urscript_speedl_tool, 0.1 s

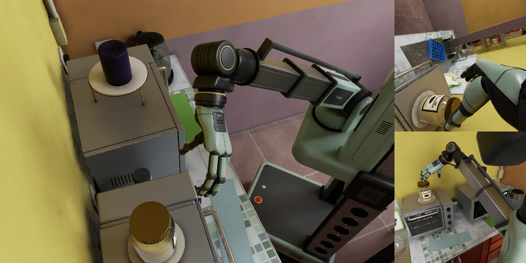R 6 585 351, -49 81 -32, 52 -3 -86, 96, tips 15 -12 123, 21 106 124, 3 106 125, -13 104 122. Camera 1098, 1 79 61, 100 -1 0

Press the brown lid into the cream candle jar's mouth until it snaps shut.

speedl(in_tool([0.007, -0.006, -0.004, 0.00, 0.00, 0.00]), a=5)
rq_move(0)
set_thumb([0.000, 0.000, 0.000])
set_index([0.000, 0.000, 0.000])
set_middle([0.000, 0.000, 0.000])
set_ring([0.000, 0.000, 0.000])
